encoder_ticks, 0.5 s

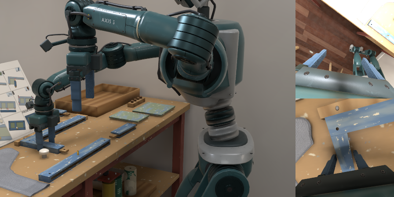R joints 80 2 -104 48 -88 73 -114, 566 -23 16, 0 0 -100, -33 -94 0, 52. L joints 12 109 6 122 116 -95 32, 310 379 303, 0 0 -100, 0 -100 0, 110. Torso joints 416. Base. Camera 32 1378 583, 12 -96 -26, -99 -12 1
2959,2066,863,2589,1049,2877,755,52,2184,3286,2119,3433,3362,962,2412,110,416,0,0,2048

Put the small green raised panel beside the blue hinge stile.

3013,2099,878,2673,1060,2916,798,52,2183,3286,2119,3433,3362,963,2412,110,416,0,0,2048
